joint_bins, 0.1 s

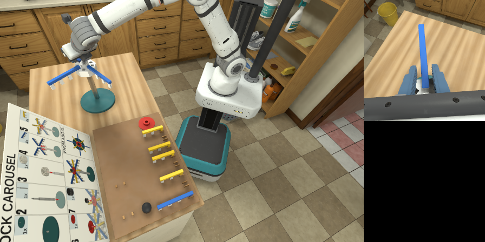R joints 54 31 83 -46 51 -97, 354 -612 1103, -25 -61 -75, -93 37 0, 26. Torso joints 494. Base. Camera 892 -51 1605, -60 -10 -80, -28 96 9

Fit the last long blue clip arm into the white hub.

129 128 128 131 121 118 60 128 128 128 128
